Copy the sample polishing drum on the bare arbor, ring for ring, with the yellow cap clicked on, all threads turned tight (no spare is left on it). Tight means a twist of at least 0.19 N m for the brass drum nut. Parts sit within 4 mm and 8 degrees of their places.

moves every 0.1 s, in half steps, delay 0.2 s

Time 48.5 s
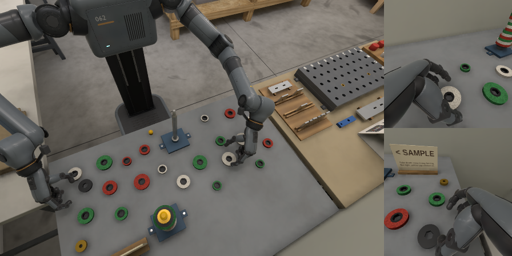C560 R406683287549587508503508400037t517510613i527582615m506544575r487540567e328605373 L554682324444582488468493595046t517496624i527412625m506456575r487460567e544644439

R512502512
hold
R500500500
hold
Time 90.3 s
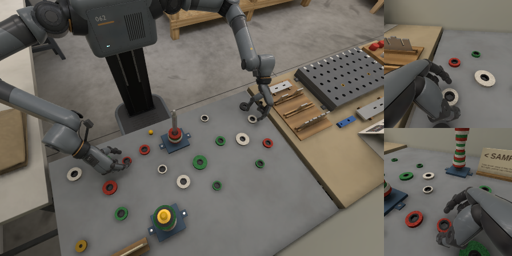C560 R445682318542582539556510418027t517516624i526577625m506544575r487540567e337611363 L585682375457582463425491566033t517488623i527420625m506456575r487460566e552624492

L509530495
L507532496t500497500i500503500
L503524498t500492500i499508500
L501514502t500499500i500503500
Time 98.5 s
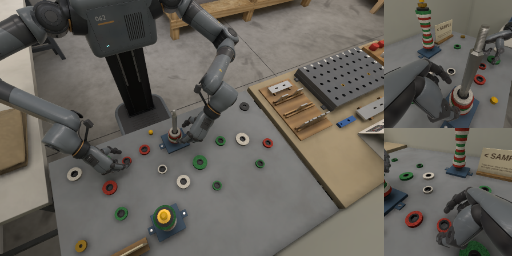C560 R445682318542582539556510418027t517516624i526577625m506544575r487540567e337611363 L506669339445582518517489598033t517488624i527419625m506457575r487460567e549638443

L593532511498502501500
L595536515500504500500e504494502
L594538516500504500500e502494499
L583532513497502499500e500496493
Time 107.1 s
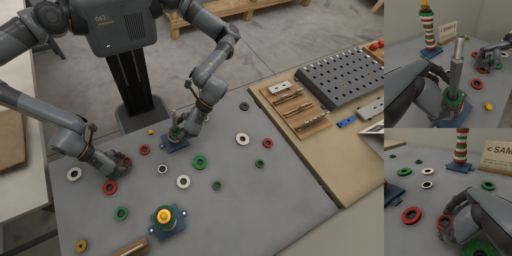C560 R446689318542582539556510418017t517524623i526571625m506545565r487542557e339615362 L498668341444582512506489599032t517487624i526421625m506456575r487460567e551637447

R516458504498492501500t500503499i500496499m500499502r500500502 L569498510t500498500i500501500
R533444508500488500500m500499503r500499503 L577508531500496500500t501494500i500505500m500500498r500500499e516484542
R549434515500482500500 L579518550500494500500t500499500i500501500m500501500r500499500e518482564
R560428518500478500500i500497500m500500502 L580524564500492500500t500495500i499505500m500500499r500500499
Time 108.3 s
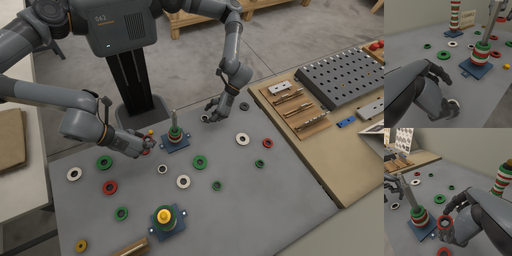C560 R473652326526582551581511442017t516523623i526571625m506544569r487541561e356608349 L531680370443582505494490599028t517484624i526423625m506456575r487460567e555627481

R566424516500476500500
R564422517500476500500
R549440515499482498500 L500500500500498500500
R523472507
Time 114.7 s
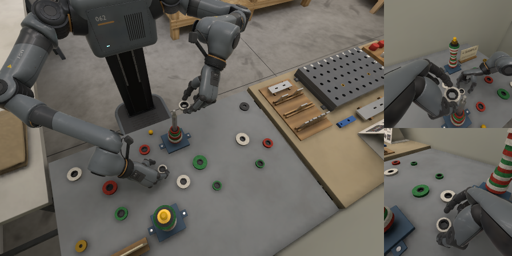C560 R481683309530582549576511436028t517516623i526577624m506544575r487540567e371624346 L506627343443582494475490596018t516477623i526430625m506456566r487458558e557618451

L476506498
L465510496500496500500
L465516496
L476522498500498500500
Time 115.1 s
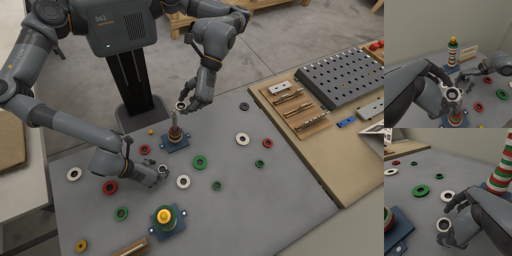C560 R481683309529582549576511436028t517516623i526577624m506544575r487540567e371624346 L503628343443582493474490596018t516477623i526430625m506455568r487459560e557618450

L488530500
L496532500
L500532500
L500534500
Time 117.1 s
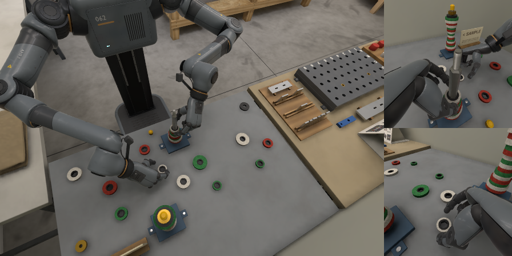C560 R481683309530582549576511436028t517516623i526577624m506544575r487540567e371624346 L498663342443582493472489596022t516480623i526428625m506455568r487459560e553634453

Lm500501505r500501504
Lm500500505r500501505
Lm500500504
Lr500500502
Lm500500502
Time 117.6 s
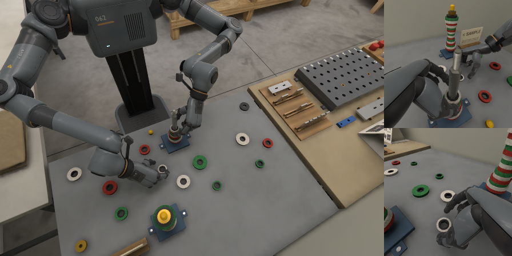C560 R481683309530582549576511436028t517516623i526577624m506544575r487540567e371624346 L498663342443582493472489596025t516482623i526425625m506456572r487460564e553634453

Lr500500501
hold
L505498501t500502500i500498500e504490502
L515496502
L534496503
L557496505t501501500
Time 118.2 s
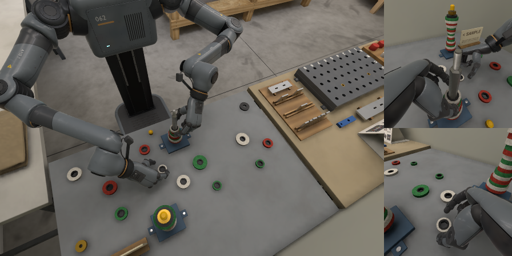C560 R481683309530582549576511436028t517516623i526577624m506544575r487540567e371624346 L498662343443582493472489596025t516482623i526425625m506456575r487460567e554633454

L574502502500498500500
L584514492500494500500
L588526480500490500500
L589534470500486500500
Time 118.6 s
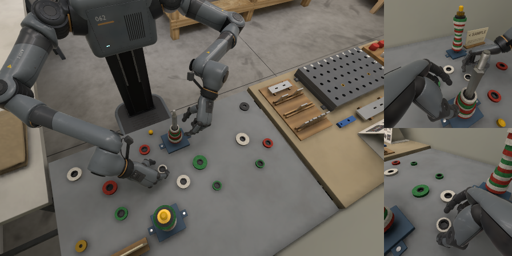C560 R481683309530582549576511436028t517516623i526577624m506544575r487540567e371624346 L510662343443582492472490595028t517484623i526424625m506456575r487460567e555630458

L579538457501486502500
L566538446500486500500
L550536432500486500500
L535536418500486500500
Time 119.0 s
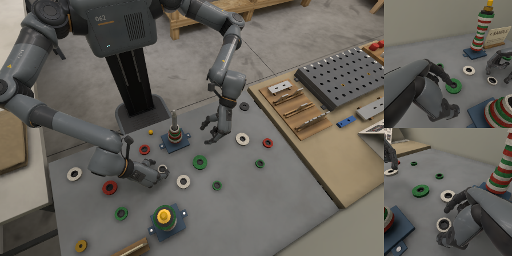C560 R481683309530582549576511436028t517516623i526577624m506544575r487540567e371624346 L526668338444582488464489593028t517484623i526424625m506456575r487460567e555631456

L521534408500484500500
L509532399501484497500
L503528400499486498500
L501526408499488498500
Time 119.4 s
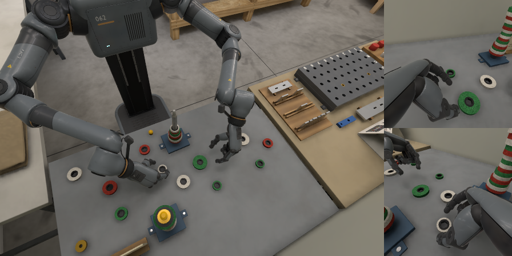C560 R481683309529582549576511436028t517516623i526577624m506544575r487540567e371624346 L537676320445581482454488588028t517484623i526424625m506456575r487460567e549636441

L499522428499488498500
L499514452499492498500
L499508475
L499500491499498498500
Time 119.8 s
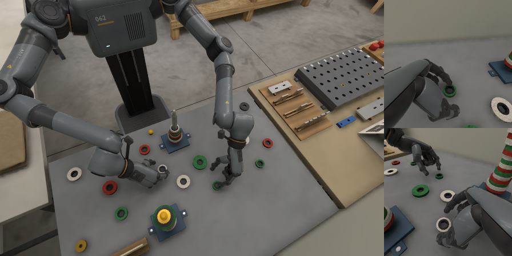C560 R481683309530582549576511436028t517516623i526577624m506544575r487540567e371624346 L538682301447582477447489584028t517484623i526424625m506456575r487460567e539636422

L499498498
hold
hold
L505510497
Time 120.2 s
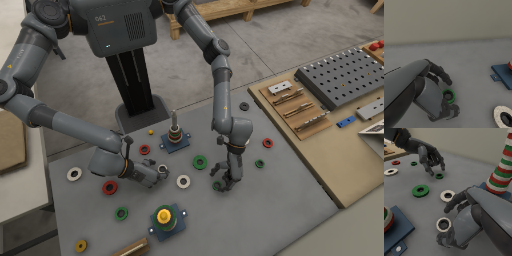C560 R481683309530582549576511436028t517516623i526577624m506544575r487540567e371624346 L539682297448582476445489583028t517484623i526424625m506456575r487460567e536636419

L510520494
L510526494
L507528496t500497500i500503500
L505524497t500491500i499508500
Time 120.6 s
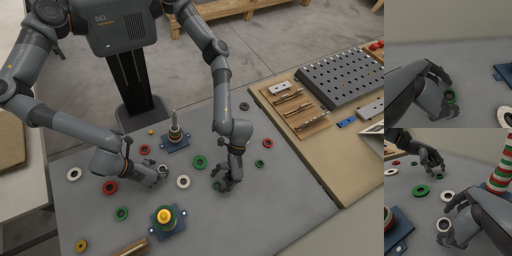C560 R481683309530582549576511436028t517516623i526577624m506544575r487540567e371624346 L540685297448582476445489583028t517484623i526424625m506456575r487460567e535636418

L502516499t500495500i500506500
Lt500495499i500504499m500500499r500500499
L499508503502500499500t500493499i499508498m500500497r500500497
hold
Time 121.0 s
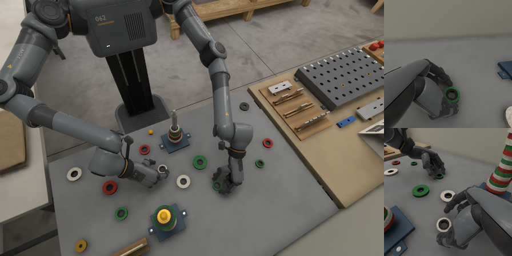C560 R481683309530582549576511436028t517516623i526577624m506544575r487540567e371624346 L541689296448582476445490583020t517478623i526428625m506456575r487460567e532636416

L499506503m500500497r500500497
Lm500500497r500500497
Lm500500497r500500497
L499504503m500500497r500500497
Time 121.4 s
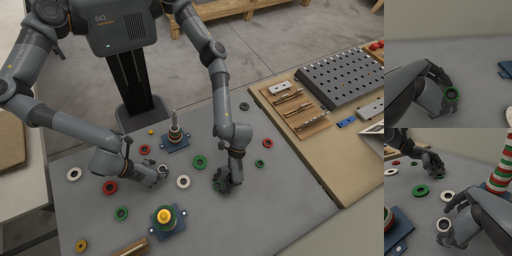C560 R481683309530582549576511436028t517516623i526577624m506544575r487540567e371624346 L541689296448582476445490583017t517476623i526429624m506456572r487460564e532637416

L499502503m500500497r500500497
L499498503
L499490503t501495499m500500497r500499498
L498478504500502500500t501497500i500504500e514490508
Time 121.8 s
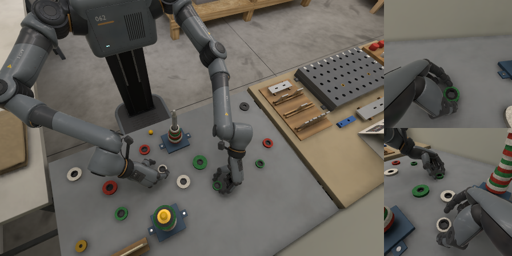C560 R481683309530582549576511436028t517516623i526577624m506544575r487540567e371624346 L541689296448582476445490583017t517476623i526429624m506456568r487460560e532637416

L494466506500506500500t501498500i500502500m500500499r500498500e520484509
L485454514500516500500m500500502r500499502
L475446524500524500500
L469440533500532500500t501496499i500504499m500500502
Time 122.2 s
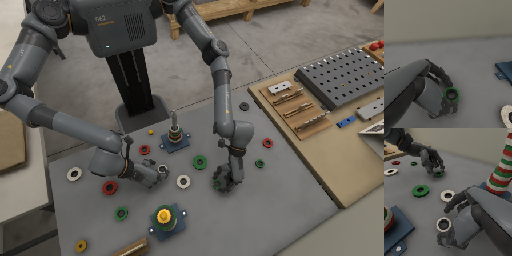C560 R481683309530582549576511436028t517516623i526577624m506544575r487540567e371624346 L540685297448582477447490584018t517477624i526429625m506456566r487459558e535635417

L464438538498536501500
L461438540498538501500t501494499i499505499
L461438540500538500500i499506499
L460436538501538502500t501493499m500500499r500500499
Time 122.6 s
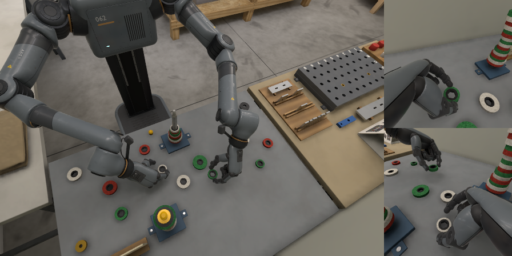C560 R481683309530582549576511436028t517516623i526577624m506544575r487540567e371624346 L534673303445582488465490593018t517477623i526430625m506456568r487458560e541632422

L460438538501540502500t501493499i499507499m500500498r500500498
L460438538500540500500m500500497
L460438538500538500500r500499498
L460438538501538502500m500499498e503472493
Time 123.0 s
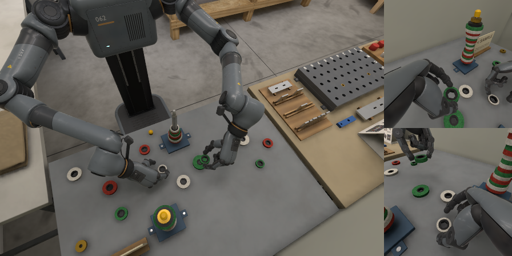C560 R481683309530582549576511436028t517516623i526577624m506544575r487540567e371624346 L525660312443582504492490599017t517476623i526430625m506456567r487458559e544628424

L460438538501538502500
L460438538500538500500
L460438538500538500500
L460438538501538502500
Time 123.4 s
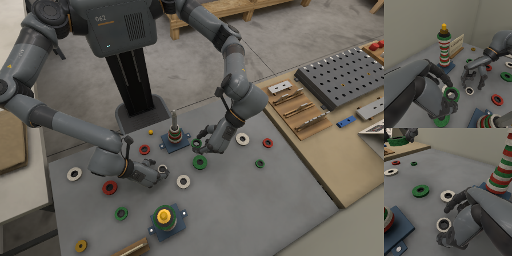C560 R481683309530582549576511436028t517516623i526577624m506544575r487540567e371624346 L517648321447582519519489598018t516477623i526430625m506455564r486457557e545623423

L458438539501538502500
L458440539501538502500
L462444537500536500500
L476464522500524500500
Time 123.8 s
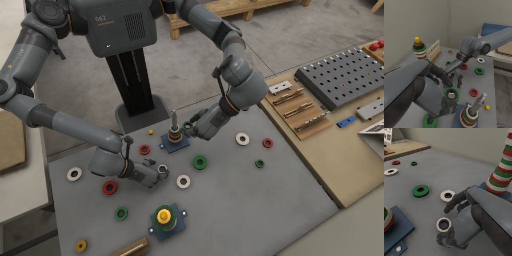C560 R481683309530582549576511436028t517516623i526577624m506544575r487540567e371624346 L508635329454582533545489589018t516477623i526430625m506455564r486457557e544618420

L491486508
Lt502494499i499506499
Lt502496499i500503499m500501501r500501501
Lm500501503r500501502
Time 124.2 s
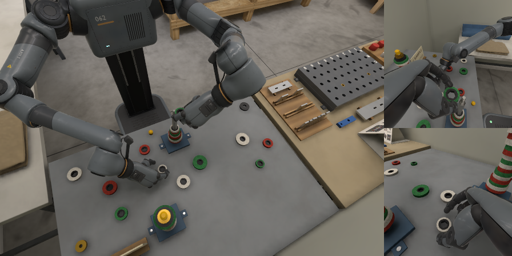C560 R481683309530582549576511436028t517516623i526577624m506544575r487540567e371624346 L503627335460582541559489580018t516477623i526430625m506455564r486457557e542615417

R503508501 L494500506r500501503
R505520501 L487504513502498499500m500500503
R507528503 L480508521503496498500
R505528501t500503500i500498500 L478512525503494498500
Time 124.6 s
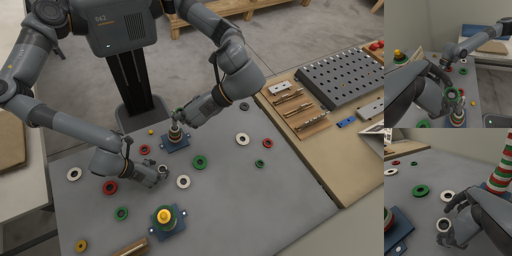C560 R482683309530582549576511436028t517516623i526577624m506544575r487540567e372624346 L502627335460582541559489580018t517477623i526429625m506456567r487458559e542615418

R503520501t500509500i499493500 L482518520503496498500e514508524
R500512500499500498500t500512500i499489500 L488524514503498501500
R500506500t500501500i500498500 L494528506
Rt500504499i500497499m500500499r500500499 L500532500
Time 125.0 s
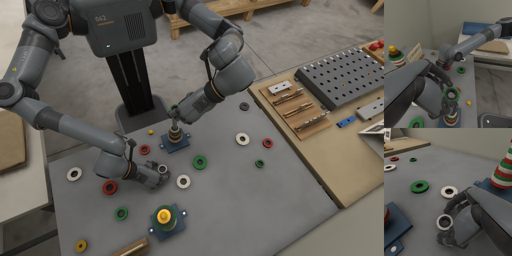C560 R483689310530582549576511436024t517519623i526575624m506544575r487540567e374627346 L498630339460582542557486581018t517477623i526429625m506456568r487458560e545618422

R500506500t500506499i500496499m500500497r500500497 L501534497
Rt500506499 L499534498
Rt500507499i500495500m500500497r500500497 L500538500
Rt500508498i500495499m500500497r500500497 L502546499
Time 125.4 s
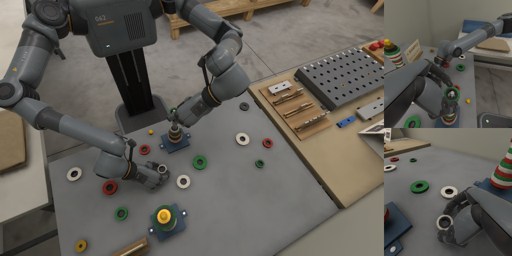C560 R483689310530582549576510436019t517521623i526571624m506544574r487540566e374628346 L497636340459581542556486581018t517477623i526429625m506456568r487458560e545621423

R500504500m500500497r500500497 L501558497
R500502500i500494499m500500497r500500497 L499566498
Rt500507499m500500497r500500497 L499566498
L499560498500498500500
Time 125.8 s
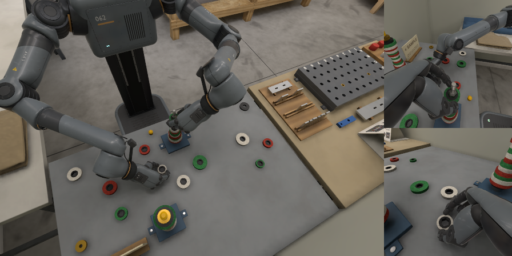C560 R483689310530582549576510436018t517523623i526570624m506544570r487540562e373628346 L497646340459581542557486581018t518477623i526430625m506456568r487458560e545625425

Rm500500497r500501498 L500542500
L500522500t500496500i500502500
L499508498t500499500i500501500
Rt500507499m500501499r500501499 Lt500501500i500499500
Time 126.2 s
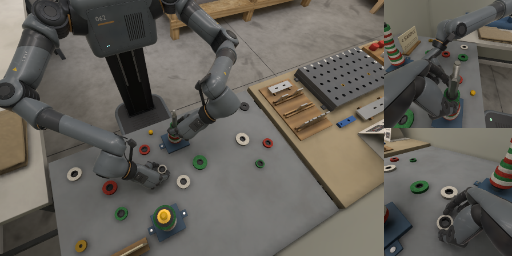C560 R483689310530582549576510436017t517523623i526570625m506544566r487540559e373628346 L497659340459581542556486582018t518477623i526430625m506456568r487458560e544631426

Lt500501500
Lt500502500i500498500
Lt500502500i500497500
hold
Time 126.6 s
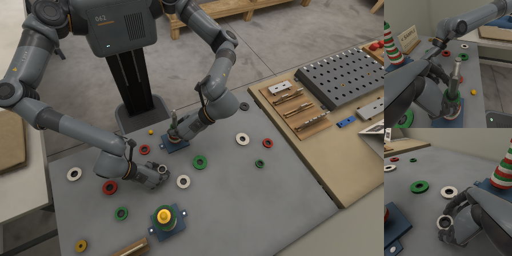C560 R483689310530582549576510436018t517523623i526570625m506545564r487542558e373628346 L497660340459581542556486582020t517479624i526429625m506456568r487458560e544631426

Lt500502500m500500501r500500501
Li500499500m500500504r500501503
Li500499500m500500505r500501505
Lm500500505
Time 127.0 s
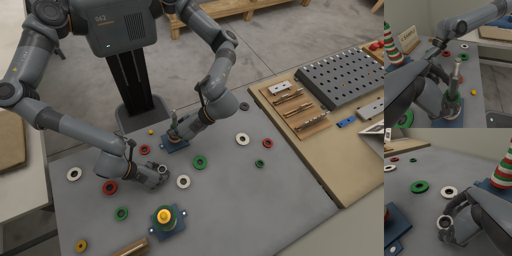C560 R483689310530582549576510436018t517523623i526570625m506545564r487542557e373628346 L497660340459581542556486582023t517481623i526426625m506456568r487458561e544631426

Lr500500503
Lr500500502
L502500499t500503500i500497500m500500501
L508500493t500506500i501494500
L517498485
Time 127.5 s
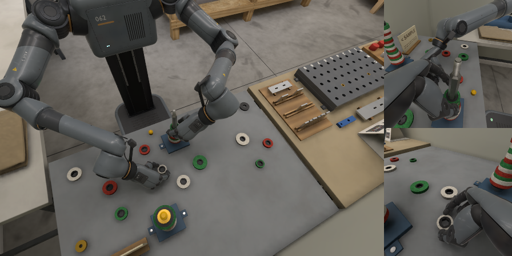C560 R483689310530582549576510436018t517523623i526570625m506545564r487542557e373628346 L497660340459581542556486582025t517482624i526425625m506456574r487459566e544631426

R500498500 L532494476
R500488500 L544492469500496500500
R502470503500498500500t501505500i500495499 L559492474500488500500
R505452509500494500500t501503500i500497499m500500501r500500501 L573492486499480498500e514482508
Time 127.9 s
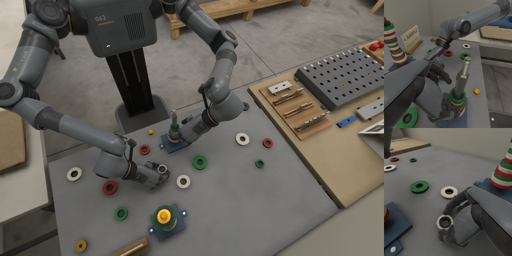C560 R483689310530582549576510436018t516523623i526570625m506545564r487542557e373627346 L501659337459581542556486582033t517487624i527420625m506456575r487459567e543630424

R512430521500486500500m500499503r500500502 L584494501497472499500e528486530
R518412529500480500500r500500503 L590496509497468499500
R523400535500476500500m500499503 L593498514500464500500
R525398538500474500500e519458489 L591496515500464500500
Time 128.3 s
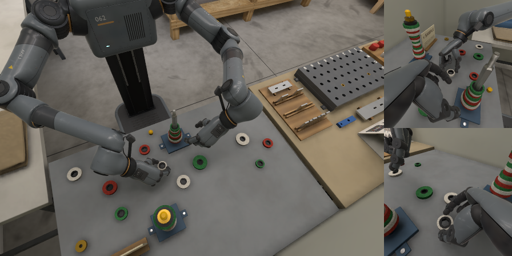C560 R484679312528582550579510439018t516523624i526570625m506545565r487542558e373624345 L516658333454581536544486589033t517488624i527420625m506456575r487459567e545627426

R525396541501472502500t501505499i500495499 L590496514497464499500
R524394539501472502500t501506499m500500499 L590498514499464498500
R524396539502474499500i499494499r500500499 L591498515500464500500
R525396538502474499500t501507499i499493499m500501498r500500498 L591498515500464500500
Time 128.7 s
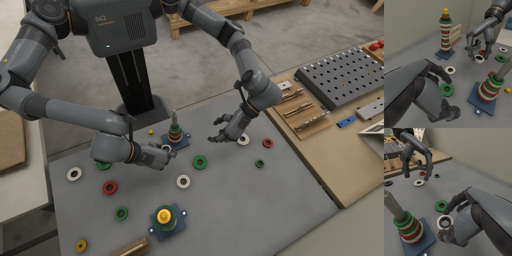C560 R489657320518582554589510455018t516523624i526570624m506544568r487542560e376615343 L536657336447582521519487597033t517488624i527420625m506456575r487459567e551626436

R525396538500472500500m500501498 L590498514499464498500e513490541
R523402538500474500500t502506499i500495499m500501498r500500498 L590500514499464498500e513486537
R514440524503484501500t502503500i500497500m500500499r500500499 L585504514498464501500
R504480507m500499501r500500501 L581512514498462501500
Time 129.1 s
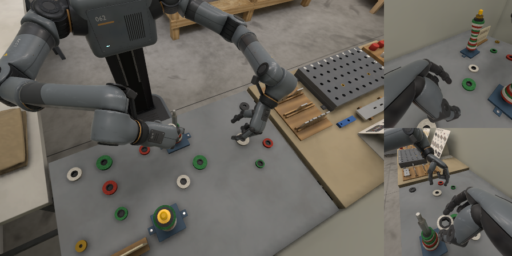C560 R493635328507582557596510474017t516523624i526570625m506544566r487542559e385608342 L556656339443582506492488599033t517488624i527420625m506456575r487459567e554625445

R499498498500500500500m500499502r500499502 L576524510499462498500
Rm500500503r500499503 L572534510499464498500
L566548512500464500500
L563556511500464500500
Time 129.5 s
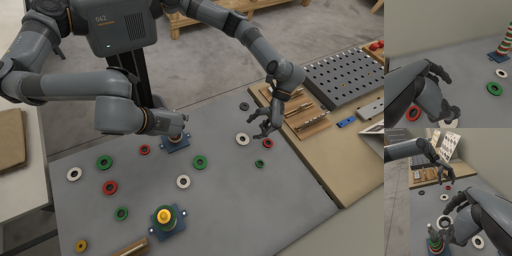C560 R495627332502582557598511481018t517523624i526571625m506544566r487542559e389605342 L574659341444582489465489593033t517488624i527420625m506456575r487459567e556624451

L560564511499464498500
L556568508499464498500
L548562506497466499500
L539552507497472499500e497512507
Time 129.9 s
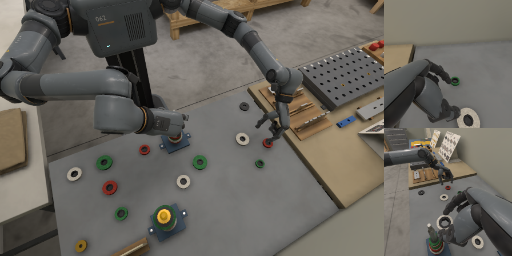C560 R495627332502582557598511481018t517523624i526571625m506544568r487541561e389605342 L588670343449582474442490581033t517488624i527420625m506456575r487459567e556627455

L526538505500480500500
L517522501500488500500
L507512500
hold
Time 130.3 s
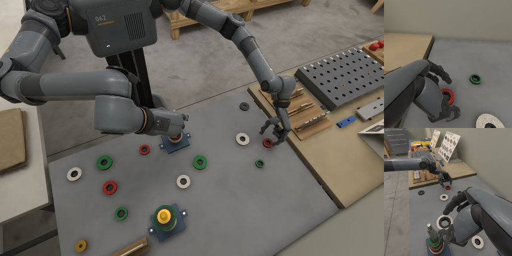C560 R495627332502582557598511481018t517523624i526571625m506544568r487541561e389605342 L597681344456582463427491568033t517488624i527420625m506456575r487459567e555630456

hold
R499500510 L504508500501500497500
R500502519 L511518498
R500504531 L510526497
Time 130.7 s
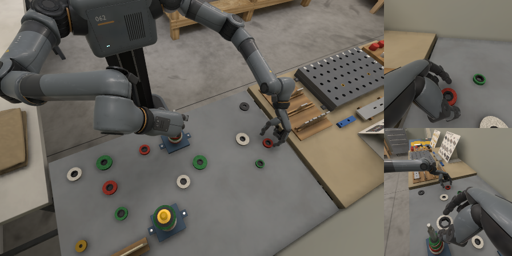C560 R495627332502582557598511481018t517523624i526571625m506544568r487541561e389605342 L598683344456582462426491566033t517488624i527420625m506456575r487459567e555631456

R499506540500498500500t500504499 L508530498t500496500i500503500
R499510538e487498498 L506524499t500493500i499508500
R500516528 L502514499i499511500
R499522514 L500508500i500505500
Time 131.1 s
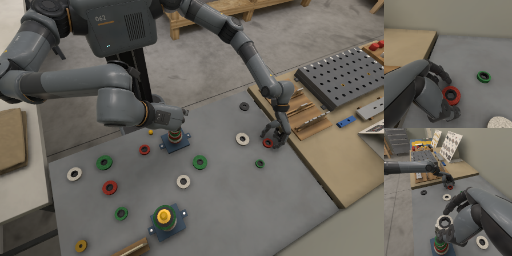C560 R495628338502582557598511481018t517523624i526571625m506544568r487541561e386606342 L600688344457582463425491566033t517487624i527420625m506456575r487459567e553633453

R500530504 Lt500501500i500501500
R502532499 Lt500496499i500503499m500500499r500500499
R502534499 L499506503t500494499i499507499m500500497r500500497
R500536500 Lt500493499
